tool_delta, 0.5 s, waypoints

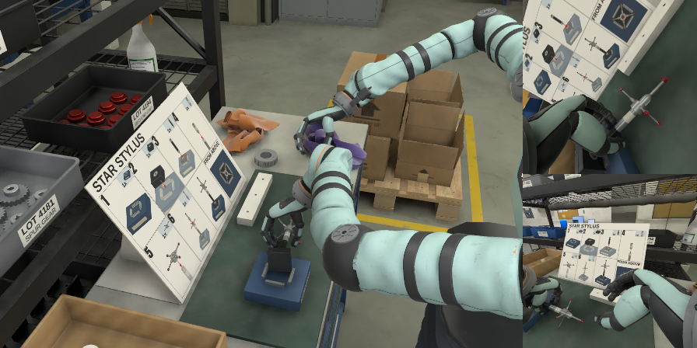R 104 626 941, -20 71 -68, -96 0 28, 28, tips 12 19 104, 20 59 105, 6 60 105. L 36 732 760, 4 97 -24, 98 -9 -18, 26, tips 13 -20 104, 18 -58 105, 3 -58 105. Base. Camera 1649, -1 59 81, 100 2 0

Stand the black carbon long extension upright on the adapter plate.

R500500500500500500501t500500500i500500500m500500500 L500500501500500500484t500491500i500507500m500508500 B500500500
